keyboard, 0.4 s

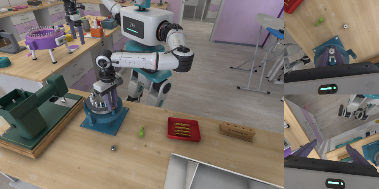R -446 382 1062, 0 100 0, 66 0 -75, 128. L -140 524 532, 1 100 0, -61 0 -79, 22. Base. Camera 685, 1 64 77, 100 -2 0

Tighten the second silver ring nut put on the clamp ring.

L> a1 e45 x22
